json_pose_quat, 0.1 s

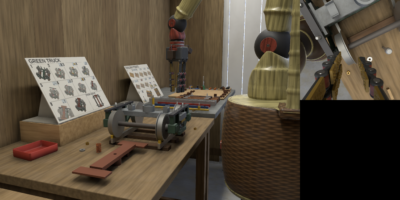R 420 -115 217, 0 2 -100, 91 -41 0, 32. Base. Camera 62 1103 364, 37 -92 -16, -93 -37 -1
{"arm": {"position": [0.420, -0.115, 0.217], "rotation": [0.006, -0.839, -0.545, -0.006], "gripper": 0.032}, "base": [0.000, 0.000, 0.000]}

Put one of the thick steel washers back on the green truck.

{"arm": {"position": [0.443, -0.168, 0.196], "rotation": [0.002, -0.889, -0.458, 0.000]}}
